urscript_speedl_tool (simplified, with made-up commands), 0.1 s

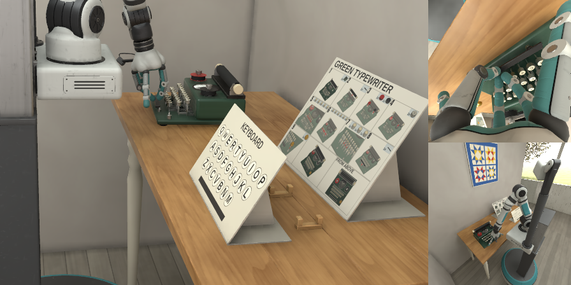R -144 518 1896, 25 97 5, 95 -26 18, 5, tips 0 -10 147, 112 -36 130, 7 8 147, -7 8 147, -113 -37 129. Base. Camera 580, 2 33 94, 100 -7 0

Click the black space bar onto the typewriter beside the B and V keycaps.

speedl(in_tool([0.110, -0.029, 0.023, 0.00, 0.00, 0.00]), a=5)
rq_move(249)
set_thumb([0.000, 0.000, 0.000])
set_index([0.000, 0.000, 0.000])
set_middle([0.000, 0.000, 0.000])
set_ring([0.000, 0.000, 0.000])
set_little([0.000, 0.000, 0.000])
set_base([0.000, 0.000, 0.00])
